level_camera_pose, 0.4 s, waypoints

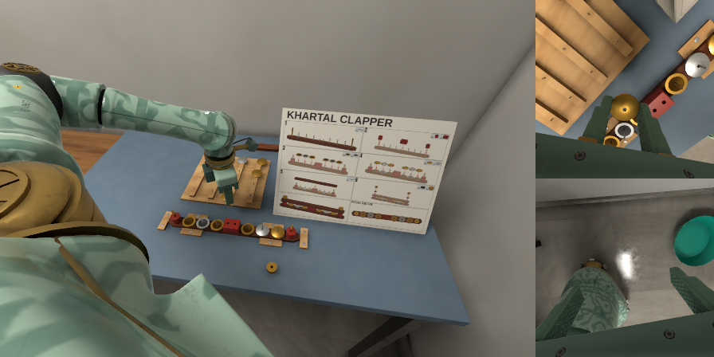R 353 637 -424, -1 100 -1, 1 -1 -100, 110. L -109 495 423, 0 100 1, 35 1 -94, 32. Base. Head 43 46. Camera 1401, 0 72 70, 100 0 0
R588659144499600499501499400110 L473624356500600501535501406032 B500500500 E500500

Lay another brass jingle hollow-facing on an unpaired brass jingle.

L484625342500600501493501400000 E499500
